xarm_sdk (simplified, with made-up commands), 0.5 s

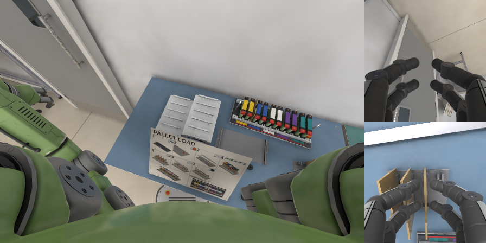R 171 -644 106, 0 0 -100, 30 95 0, 12, tips 18 -14 146, 18 14 147, -18 14 147, -18 -14 147. L 399 519 383, 38 32 -87, -65 76 0, 17, tips 18 16 146, 18 -17 147, -18 -17 146, -18 16 146. Base. Head 0 62. Camera 96 -1 824, 47 0 -88, 0 -100 0
right.set_servo_cartesian([171.4, -644.0, 105.8, 179.8, 0.1, 162.3])
right.set_gripper_position(83)
right.move_thumb(18.2, -14.3, 146.5)
right.move_index(18.4, 14.1, 146.7)
right.move_middle(-18.4, 14.2, 147.0)
right.move_ring(-18.4, -14.5, 146.8)
left.set_servo_cartesian([399.1, 518.8, 383.2, -180.0, 30.0, -139.7])
left.set_gripper_position(114)
left.move_thumb(18.1, 16.3, 146.4)
left.move_index(18.4, -16.5, 146.7)
left.move_middle(-18.4, -16.6, 146.4)
left.move_ring(-18.4, 16.0, 146.1)
base.move(0.0, 0.0, 0.0)
head.move(0.0, 62.0)

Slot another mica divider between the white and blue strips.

right.set_servo_cartesian([171.5, -643.5, 90.6, 179.9, 0.2, 162.2])
right.set_gripper_position(0)
right.move_thumb(18.2, -5.5, 146.5)
right.move_index(18.4, 4.6, 146.8)
right.move_middle(-18.4, 8.1, 146.3)
right.move_ring(-18.4, -6.4, 147.1)
left.set_servo_cartesian([399.3, 518.8, 383.1, -179.9, 29.8, -139.7])
left.set_gripper_position(115)
left.move_thumb(18.1, 15.8, 146.5)
left.move_index(18.4, -16.6, 146.6)
left.move_middle(-18.4, -16.7, 146.3)
left.move_ring(-18.4, 16.0, 146.0)
base.move(-0.1, -0.1, 0.0)
head.move(0.2, 61.9)
